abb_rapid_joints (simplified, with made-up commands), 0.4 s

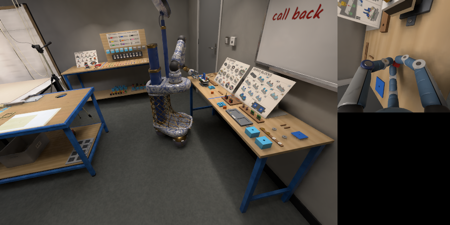R joints -76 41 9 131 -90 60 -8, 300 318 758, 81 -4 -58, -58 6 -81, 9, tips 0 -10 144, 12 5 146, -14 6 145. Torso joints 429. Base. Camera 366 -1544 1392, -23 82 -53, 97 21 -9
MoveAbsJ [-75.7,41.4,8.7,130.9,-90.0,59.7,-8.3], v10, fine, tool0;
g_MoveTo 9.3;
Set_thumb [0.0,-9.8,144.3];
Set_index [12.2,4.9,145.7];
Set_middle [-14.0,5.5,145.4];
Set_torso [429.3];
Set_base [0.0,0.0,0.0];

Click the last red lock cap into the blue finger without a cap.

MoveAbsJ [-81.8,48.8,6.8,128.1,-89.0,70.4,-2.4], v80, fine, tool0;
g_MoveTo 0.0;
Set_thumb [0.0,-9.7,143.5];
Set_index [5.8,3.8,142.8];
Set_middle [-7.5,4.4,142.7];
Set_base [0.2,0.1,0.0];
